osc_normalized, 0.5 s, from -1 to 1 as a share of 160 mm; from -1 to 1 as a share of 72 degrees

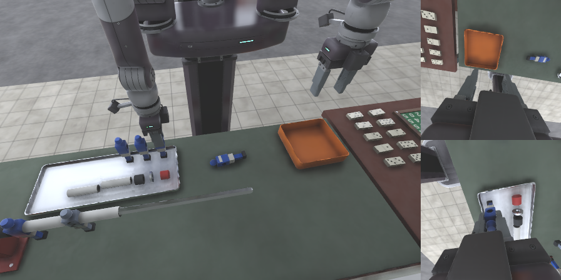R 312 -228 900, 1 0 -100, 100 1 1, 24. L 350 234 1054, 1 0 -100, 0 -100 0, 56. Base. Camera 733 -126 1390, -62 9 -78, 16 99 -2

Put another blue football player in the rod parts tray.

[-0.004, 0.000, 0.000, 0.000, 0.000, 0.000, 0.17, 0.000, 0.000, 0.000, 0.000, 0.000, 0.000, -0.19, 0.000, 0.000, 0.000]
